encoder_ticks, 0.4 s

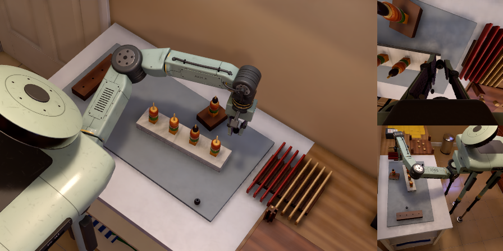R joints -19 108 80 91 -108 -99 -92, 683 -256 148, 1 0 -100, 28 -96 0, 18. Torso joints 592. Base. Camera -278 -679 1649, 48 30 -82, 60 -80 6
1832,3272,2955,3089,824,920,1004,18,592,0,0,2048

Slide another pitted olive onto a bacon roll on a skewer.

1762,3306,2884,3179,758,888,956,16,592,0,0,2048
